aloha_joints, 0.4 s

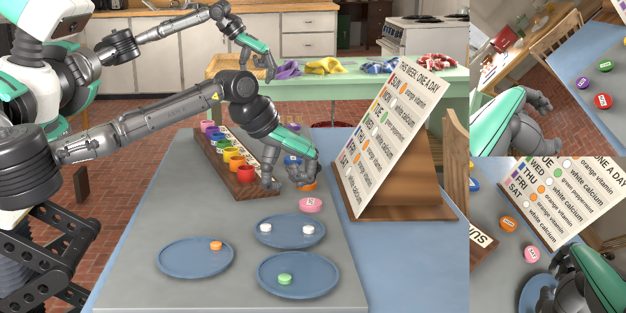R joints 106 58 -77 90 83 -68 13, 644 -258 70, -4 0 -100, 94 34 -3, 16, tips 17 25 107, 17 69 108, 6 44 74, -10 41 64, -21 39 59. L joints 130 76 -96 91 90 -71 10, 591 423 135, -1 0 -100, -100 9 1, 47, tips 15 -16 125, 24 -78 125, 6 -78 126, -10 -40 66, -22 -39 60. Torso joints 130. Base. Camera 592 -1100 434, -5 94 -33, 100 4 -3
[2.272, 1.333, -1.667, 1.582, 1.563, -1.247, 0.174, 0.49, 0.015, -0.016, 0.125, 0.024, -0.078, 0.125, 0.006, -0.078, 0.126, -0.010, -0.040, 0.066, -0.022, -0.039, 0.060, 1.851, 1.010, -1.347, 1.569, 1.448, -1.188, 0.227, 0.16, 0.017, 0.025, 0.107, 0.017, 0.069, 0.108, 0.006, 0.044, 0.074, -0.010, 0.041, 0.064, -0.021, 0.039, 0.059, 0.130, 0.000, 0.000, 0.000]

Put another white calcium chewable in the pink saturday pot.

[2.272, 1.334, -1.667, 1.583, 1.563, -1.248, 0.174, 0.49, 0.015, -0.015, 0.125, 0.024, -0.078, 0.125, 0.006, -0.078, 0.126, -0.010, -0.041, 0.065, -0.022, -0.039, 0.060, 1.754, 0.993, -1.293, 1.329, 1.604, -1.110, -0.214, 0.16, 0.017, 0.026, 0.107, 0.017, 0.069, 0.107, 0.006, 0.044, 0.074, -0.010, 0.041, 0.066, -0.021, 0.039, 0.059, 0.130, 0.000, 0.000, 0.000]
